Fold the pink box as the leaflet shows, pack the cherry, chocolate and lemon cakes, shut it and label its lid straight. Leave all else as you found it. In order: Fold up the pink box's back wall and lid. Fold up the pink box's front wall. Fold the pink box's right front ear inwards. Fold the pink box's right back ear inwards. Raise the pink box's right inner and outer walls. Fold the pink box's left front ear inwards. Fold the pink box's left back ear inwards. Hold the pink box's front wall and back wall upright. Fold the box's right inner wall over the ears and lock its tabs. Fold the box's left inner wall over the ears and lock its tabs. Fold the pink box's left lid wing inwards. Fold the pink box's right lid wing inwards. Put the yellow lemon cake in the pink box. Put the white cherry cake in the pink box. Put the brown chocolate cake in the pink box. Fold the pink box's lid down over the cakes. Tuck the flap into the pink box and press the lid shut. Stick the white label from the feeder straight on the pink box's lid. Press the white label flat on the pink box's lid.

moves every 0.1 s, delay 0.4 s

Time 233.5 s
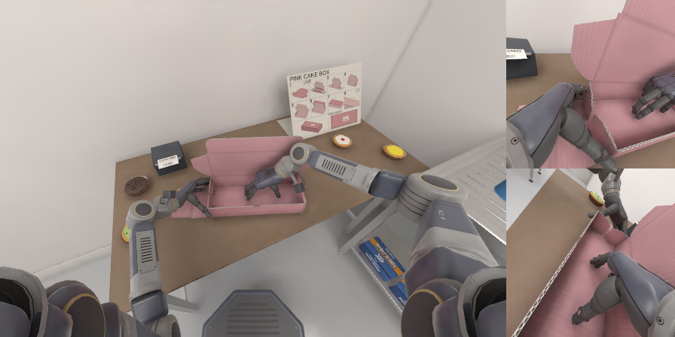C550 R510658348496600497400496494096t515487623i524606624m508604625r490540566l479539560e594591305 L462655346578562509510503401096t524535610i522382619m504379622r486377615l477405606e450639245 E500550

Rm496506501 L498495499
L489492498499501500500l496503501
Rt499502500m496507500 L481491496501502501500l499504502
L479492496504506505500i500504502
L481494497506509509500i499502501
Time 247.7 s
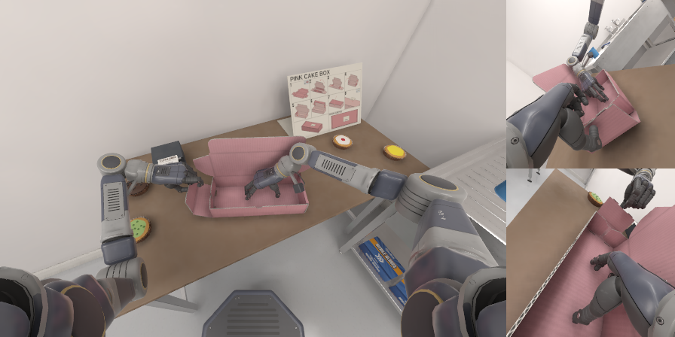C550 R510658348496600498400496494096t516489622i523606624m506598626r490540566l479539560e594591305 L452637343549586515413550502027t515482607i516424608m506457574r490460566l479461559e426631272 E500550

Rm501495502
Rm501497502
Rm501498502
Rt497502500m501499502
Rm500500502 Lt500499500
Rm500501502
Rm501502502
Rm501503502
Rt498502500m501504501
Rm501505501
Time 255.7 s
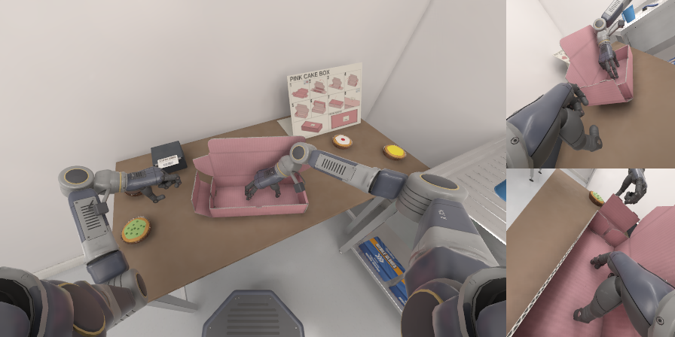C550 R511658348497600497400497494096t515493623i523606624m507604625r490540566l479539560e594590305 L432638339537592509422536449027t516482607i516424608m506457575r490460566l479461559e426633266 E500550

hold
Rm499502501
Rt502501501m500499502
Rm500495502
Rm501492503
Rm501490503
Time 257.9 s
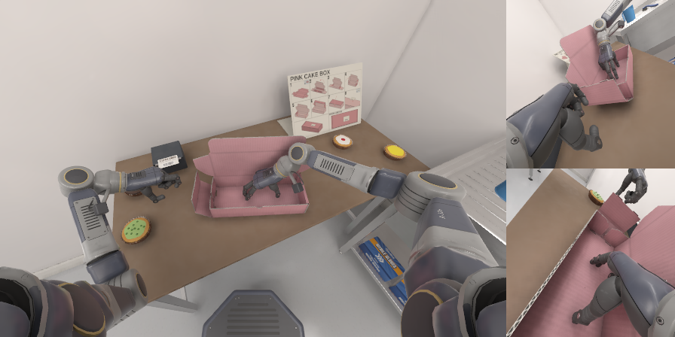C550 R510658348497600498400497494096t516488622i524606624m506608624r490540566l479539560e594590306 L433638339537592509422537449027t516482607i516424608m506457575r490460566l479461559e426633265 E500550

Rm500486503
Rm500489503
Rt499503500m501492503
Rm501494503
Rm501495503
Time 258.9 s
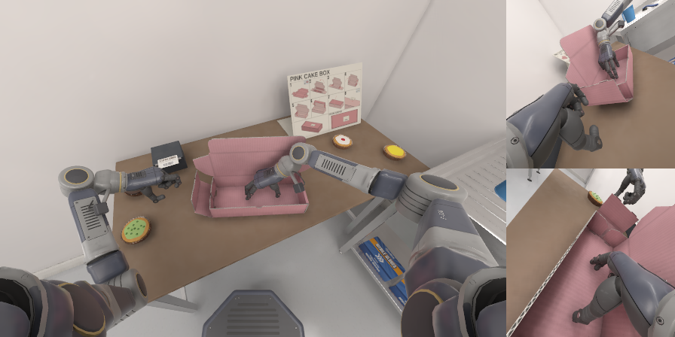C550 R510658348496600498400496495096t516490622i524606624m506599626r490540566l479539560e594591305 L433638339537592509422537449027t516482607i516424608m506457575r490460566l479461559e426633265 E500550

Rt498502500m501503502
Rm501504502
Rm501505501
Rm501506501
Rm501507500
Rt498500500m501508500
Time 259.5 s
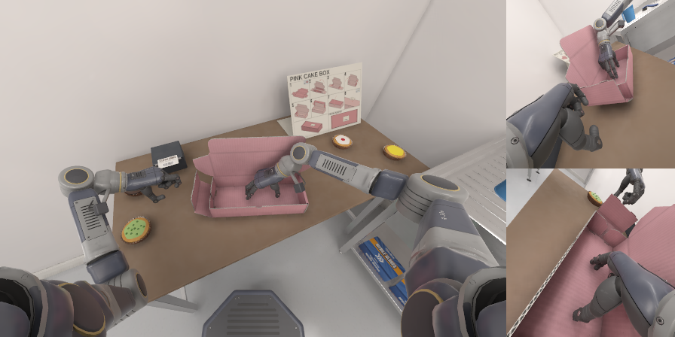C550 R510658348496600498400496495096t516492623i524606624m506600627r490540566l479539560e594591305 L432638339537592509422536449027t516482607i516424608m506457575r490460566l479461559e426633266 E500550

Rm501509500 Lt500500501i500499503m500500501
Rm500510500 Lt501505509i500492511m499499513
Lt502515516i503481517m499488534
Rm500511500 Lt500524515i504475513m499458547
Rm501512499 Lt499523508i506481505m501445536
Rm501513499 Lt500515501m501450516
Rm501514499 Lt499507498i504497499m501472502
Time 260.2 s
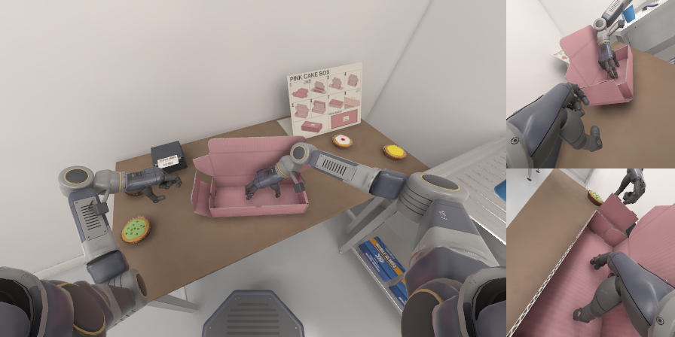C550 R511658348497600498400497495096t516493623i524606624m506602626r490540566l479539560e594590305 L432638339537592509422536449032t517485612i516419616m505457582r490460566l479461559e426633266 E500550

Rm501514499 Lt499503499
Rm501515499
Rm501513498
Rm500507499
Rm500503500
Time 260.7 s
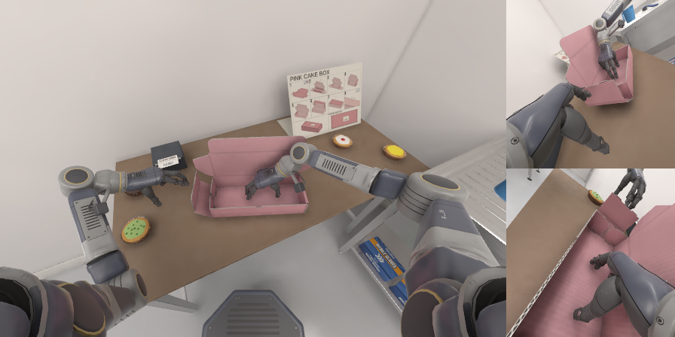C550 R511658348497600498400497495096t516493623i524606624m506603626r490540566l479539560e594590305 L432638339537592509422536449096t516511623i523397625m506396625r490460566l479461559e426633266 E500550

Rm500499501
Rm500495502 L502500501t500492501i500507500m500508500
Rt500502500i499500500m500491502 L503499501499500501500t500488501i500511500m500512500
Rm500489503 L504499501498500501500t500486501m500512500
Rm500487503 L504499501t500487500i500510499m500512500
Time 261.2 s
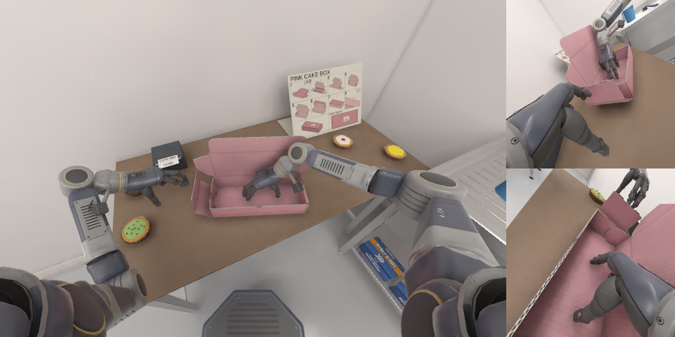C550 R510658348500600497400499495096t515491623i524606624m507618623r490540566l479539560e594590306 L433638339537592509422537449096t515513623i524397625m506394625r490460566l479461559e426633265 E500550

Rm500484504 L504499500499499500500t499487500i500512500m500512500
Rm500482504 L504499500498499500500t499487500i500513500m500512500
Rt500503501m500480504 L504499501498499501500t500490500i500506500m500511500
Rm500478504 L504499501t500496500i500505500m500505500
Rm500477504 L505499500499500500500t500497500m500504500
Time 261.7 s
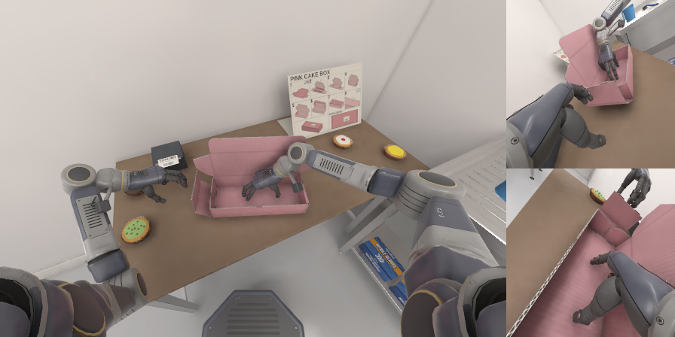C550 R510658348500600497400499494096t515489622i524606624m506618622r490540566l479539560e594590306 L434637339536593508422535448070t515496624i524411625m506410625r490460566l479461559e426633266 E500550

Rm500477504 L505499500498499500500t500498500
Rm500477504 L504499501498499501500t501489499i500506500m500506499r500500498l500499498
Ri501501500m500478504 L504499501t500498500i500502500m500502500r500501500l500499500
Rm501478504 L504499501499500501500t500501500i500499500m501499500r500500501l500500501
Rm501479504 L504499500498499500500i500497500r500500501
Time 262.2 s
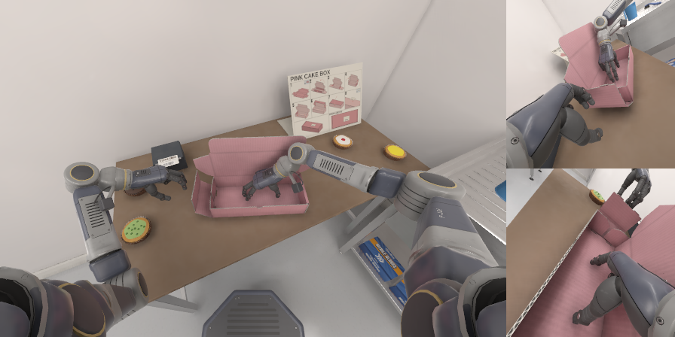C550 R510658348499600497400498494096t515488622i523605624m506612623r490540566l479539560e594590306 L436637339536593505423533446047t515485624i524423625m506422625r490460566l479461559e427633266 E500550

L504499501498499500500
Rt499504501 L504499501
L504499501499500501500
Rm501485503
Rm501488503
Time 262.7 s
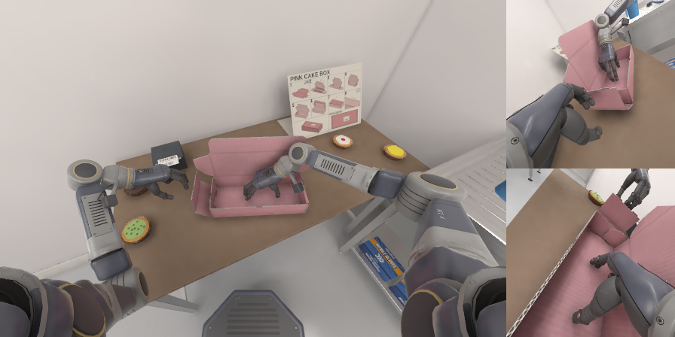C550 R510658348497600497400497495096t516489622i524606624m506605625r490540566l479539560e594590305 L438636339535594503423530443044t515482624i524423625m507423625r490460566l479461560e427633266 E500550

Rm501491504
Rm501493504
Rm501494504
Rt498503501m501495503
Rm501497502
Rt498502500m501498502
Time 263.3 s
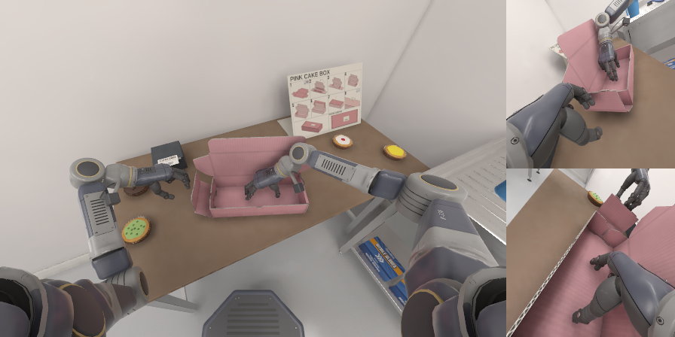C550 R510658348496600498400496495096t516489623i524605624m506599626r490540566l479539560e594591305 L439636340534594502423529443045t515483624i524423625m507423625r490460566l479461560e427633267 E500550

Rm501499502
Rm501501502 L501503500500501499500
Rm501502502 L505514500502504496500
Rt497502500m501502501 L510523501504507493500
Rm501503501 L513521501505509492500
Rm501504501 L515514501506511492500
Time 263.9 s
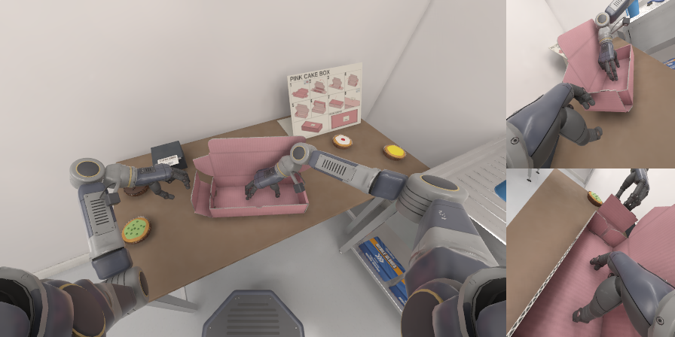C550 R510658348496600498400496495096t516490623i524605624m506600626r490540566l479539560e594591305 L439636340534594502423529443045t515483624i524423625m507423625r490460566l479461560e427633267 E500550

Rm502505501 L516504501507513494500
Rm502506501 L517496501508515495500
L518494502508515495500
Rm501507501 L518495502508513494500
Rm501508501 L519497501507510492500
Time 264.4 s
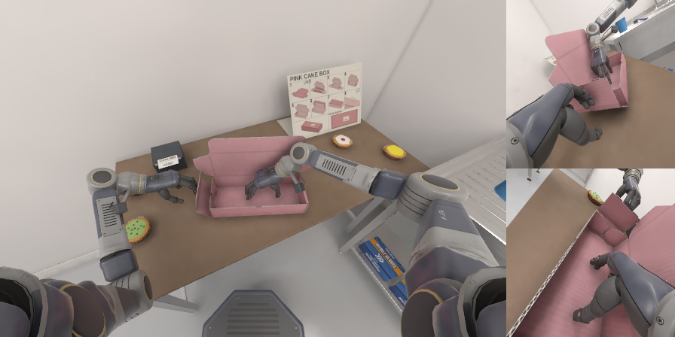C550 R510658348497600498400497495096t516492623i524605624m506602626r490540566l479539560e594590305 L445644340546589503420542457045t515483624i523423625m507423625r490460566l479461560e429634266 E500550

L519499501506508491500i501499500
Rm501509500 L519501501505507491500
Rm502510500 L518502502505506491500
Rm502511500 L517503502503503491500
L514503501501501492500m499500500
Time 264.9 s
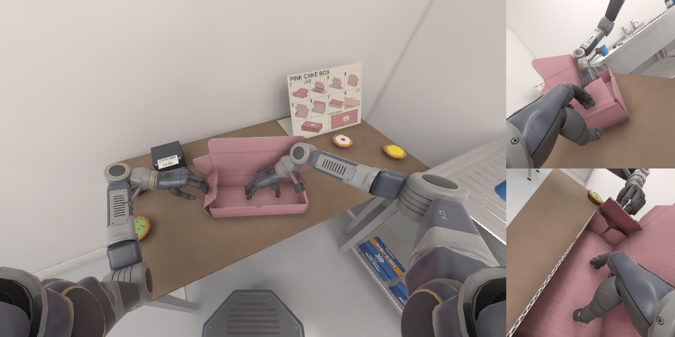C550 R510658348497600498400497495096t516492623i524605624m506602626r490540566l479539560e594590305 L455642341556583504419556485045t515483624i523424625m507423625r490460566l479461560e429632270 E500550

Rm501512500 L507502500500500495500i499500500
Rm501512499 L501501501
Rm501513499
hold
Rm501509499 L500501500
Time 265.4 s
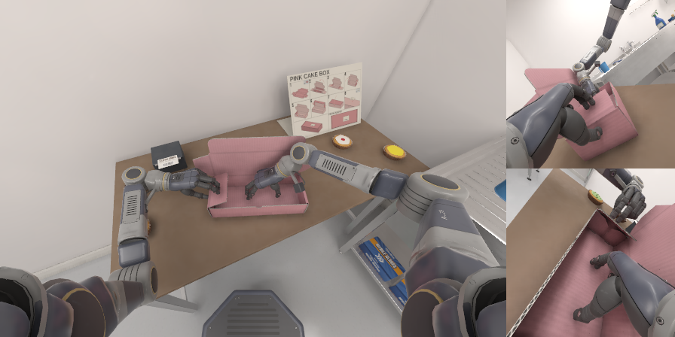C550 R511658348497600498400497495096t516493623i524605624m506603626r490540566l479539560e594590305 L465642341570572504428570497045t515483624i524423625m507423625r490460566l479461560e431633271 E500550

Rt498500500m501507499
Rm501502500 Lm501500500
Rm501499501 Lm501500501
Rt499501501m500497502
Rm500496502 Lt500500501
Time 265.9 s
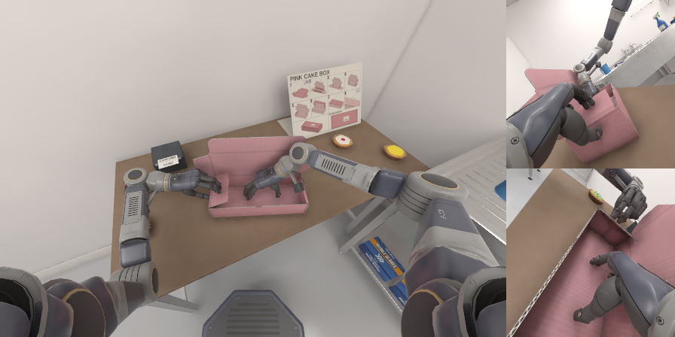C550 R511658348499600497400498495096t515492623i524605624m507613624r490540566l479539560e594590306 L466642341571571504430571496045t515483624i523423625m506423625r490460566l479461560e432633271 E500550

Rm500495502
Rt499501500m500493502
Rm500492503 Lm500501500
Rm500491503
Rm500490503
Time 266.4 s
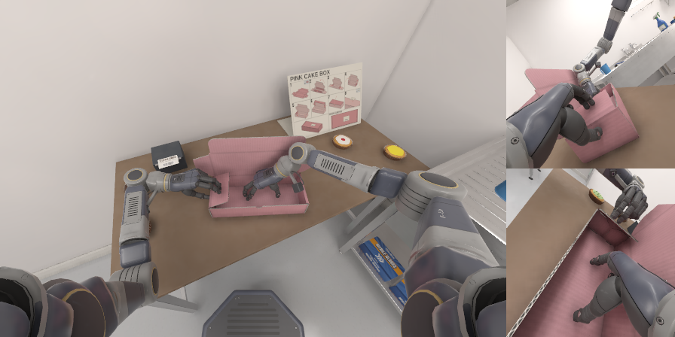C550 R510658348499600497400499495096t515491623i524605624m507614624r490540566l479539560e594590306 L466642341571571504430571496045t515483624i523423625m507423626r490460566l479461560e432633271 E500550

Rt500502500m500489503 Lt500500499m500501499
Rm500488503
Rt500503501m500486504
Rm500485503
Rm499484504 Lt501499500
Rm499484503
Rm499483504 Lm499501500
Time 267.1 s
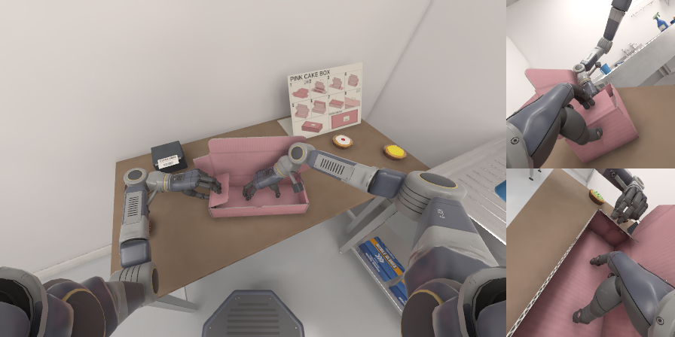C550 R510658348498600497400498494096t515490622i524605624m507613624r490540566l479539560e594590306 L466642341571571504430571496046t515484624i523423625m507423625r490460566l479461560e432633270 E500550

Rt500504501m500482504
Rm500481504 Lt500498500
Rm500480504
hold
Rm500479503
Rm500478503
Rm500477503 Lm501500500
hold
Rm500476503
Rm500475503
Rm500474503 L502500500500500502500t500499500i500504500m500505500
L503502500501500509500t499500500
Rm500473503 L504504500502500516500i500504500
Rm500472503 L504504499502499518500i500504500m500505500
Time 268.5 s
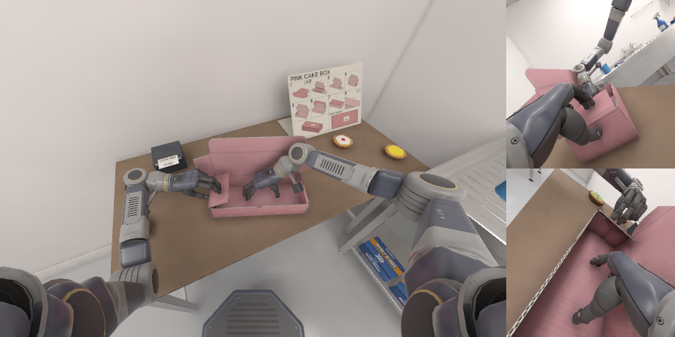C550 R510658348497600497400497494096t515488622i524605624m506610624r490540566l479539560e594590305 L466642341571571504430571496045t515483624i523423625m507423625r490460566l479461560e432633270 E500550

Rm500473502 L504504499501499518500i500504500m500505500e496499498
Rm499474502 L503505500501499519500t501500500i500504500m500499500
Rm499477502 L502506500502499519500i500504500m500498500
L503506500502499518500t501498500i501500500m500501500
Rm500482503 L503507500501499518500t500492499i500503499m500506499r500500499l500500499
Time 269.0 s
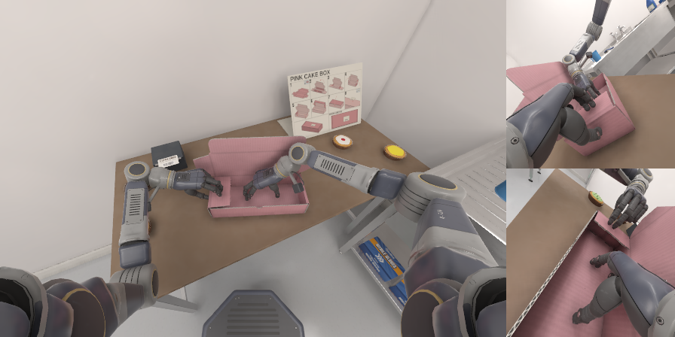C550 R510658348497600497400496494096t515488623i524605624m507606625r490540566l479539560e594591305 L466644341553585506415553497040t514483624i523428625m507428625r490460566l479461560e432633270 E500550

Rm500484503 L502507500501499518500t500492499r500500498l500500498
Rm500486503 L501508500502499517500r500500498
Rm500488503 L499508500501499512500r500500498
Rm499489502 L498506501500499506500t500497500i500503500m499504499l500499499
Rm499490502 L498505501
